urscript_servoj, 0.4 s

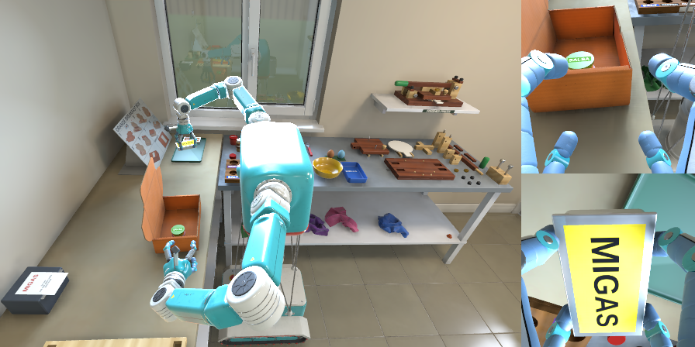R joints 91 90 -92 106 -78 77 -37, 434 -426 125, 0 0 -100, -35 -94 0, 79, tips 0 -49 123, 42 0 123, 0 43 123, -45 0 123. L joints 41 99 -71 115 1 57 -171, 326 292 122, 3 -97 -26, -73 -19 65, 80, tips 0 47 123, 46 0 123, 0 -46 123, -46 0 123. Torso joints 365. Base. Camera 134 895 877, -7 -81 -58, -100 5 5
servoj([1.5808, 1.5662, -1.5988, 1.8523, -1.3570, 1.3391, -0.6402]) # right
rq_move(96) # right
set_thumb([0.000, -0.049, 0.123]) # right
set_index([0.042, 0.000, 0.123]) # right
set_middle([0.000, 0.043, 0.123]) # right
set_ring([-0.045, 0.000, 0.123]) # right
servoj([0.7103, 1.7302, -1.2306, 2.0070, 0.0150, 0.9867, -2.9811]) # left
rq_move(94) # left
set_thumb([0.000, 0.047, 0.123]) # left
set_index([0.046, 0.000, 0.123]) # left
set_middle([0.000, -0.046, 0.123]) # left
set_ring([-0.046, 0.000, 0.123]) # left
set_torso([0.365])
set_base([0.000, 0.000, 0.0000])

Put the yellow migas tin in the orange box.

servoj([1.6432, 1.3788, -1.5670, 2.0092, -1.3840, 1.3453, -0.5756]) # right
rq_move(126) # right
set_thumb([0.000, -0.042, 0.123]) # right
set_index([0.028, 0.001, 0.121]) # right
set_middle([-0.001, 0.028, 0.121]) # right
set_ring([-0.028, 0.001, 0.121]) # right
rq_move(93) # left
set_thumb([0.000, 0.046, 0.123]) # left
set_middle([0.000, -0.047, 0.123]) # left
